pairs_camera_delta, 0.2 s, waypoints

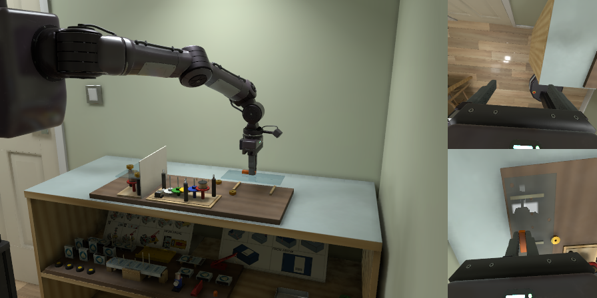R 101 77 1339, 0 97 26, -32 25 -91, 13. L -798 -169 1462, 0 97 25, 95 8 -31, 110. Base. Camera 497, 0 -97 -25

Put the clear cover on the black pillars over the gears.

R: position x=-31 y=-29 z=-20 rotation rx=-0.5 ry=-0.2 rz=+0.3 grip=-13 | L: position x=+0 y=+0 z=-2 rotation rx=+0.1 ry=+0.0 rz=+0.0 | base forward=+0 left=+0 turn_left=+0.0
